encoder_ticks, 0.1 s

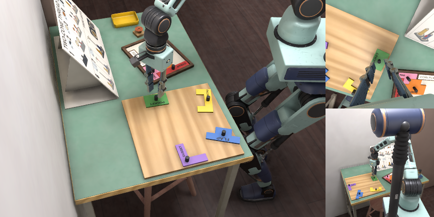R joints 3 44 34 95 -30 50 -11, 528 189 69, 1 0 -100, 81 -59 0, 34. Torso joints 338. Base. Camera 507 1073 980, 0 -66 -75, -100 -1 1
2082,2552,2431,3126,1702,2615,1924,34,338,0,0,2048

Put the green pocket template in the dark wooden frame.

2080,2558,2429,3128,1698,2606,1923,34,338,0,0,2048
